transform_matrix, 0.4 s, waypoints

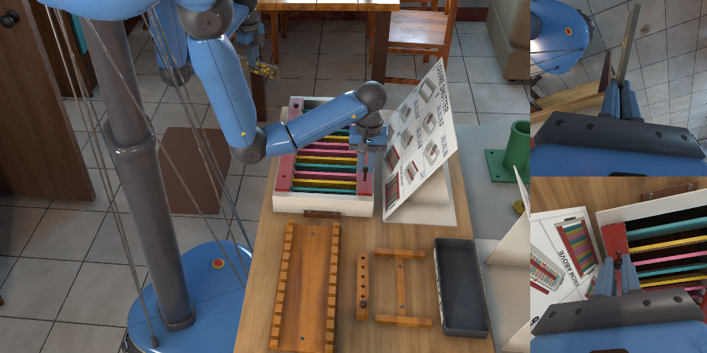R 445 -280 118, 0 0 -100, -88 48 0, 14. L 352 331 145, 6 2 -100, 84 54 6, 7. Base. Camera -171 -1277 1118, 24 71 -66, 93 -36 -6
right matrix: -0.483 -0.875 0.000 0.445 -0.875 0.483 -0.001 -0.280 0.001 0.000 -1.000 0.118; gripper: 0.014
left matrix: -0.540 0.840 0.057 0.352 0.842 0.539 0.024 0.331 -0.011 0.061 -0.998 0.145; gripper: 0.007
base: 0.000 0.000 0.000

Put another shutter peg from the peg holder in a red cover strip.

right matrix: -0.483 -0.875 0.000 0.444 -0.875 0.483 -0.001 -0.281 0.000 -0.001 -1.000 0.103; gripper: 0.000
left matrix: -0.540 0.840 0.057 0.352 0.842 0.539 0.024 0.331 -0.010 0.062 -0.998 0.145; gripper: 0.000
